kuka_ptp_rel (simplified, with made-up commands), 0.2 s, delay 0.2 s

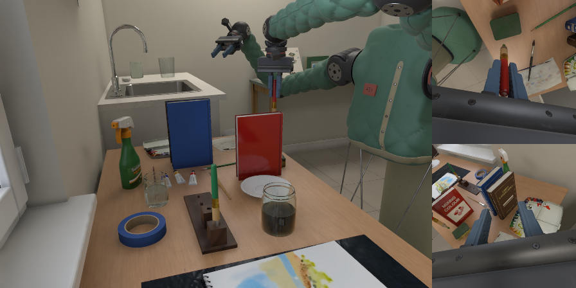R joints -14 71 50 132 100 -63 -1, 558 -469 374, 74 52 -43, 58 -82 1, 45. L joints 115 18 -94 121 -69 81 -35, 500 -129 251, 1 -1 -100, 70 -72 1, 13. Torso joints 495. Base. Camera 1076 780 439, -34 -88 -32, -93 38 -4

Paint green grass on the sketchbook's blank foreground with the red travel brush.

R: PTP_REL {A1 -0.11, A2 -0.24, A3 -0.06, A4 0.05, A5 -0.11, A6 0.02, A7 -0.17}
L: PTP_REL {A1 -0.05, A2 5.82, A3 -0.19, A4 3.67, A5 -0.19, A6 0.91, A7 -1.95}
L: GRIP(0.0)
SET_torso({t1 2.1})
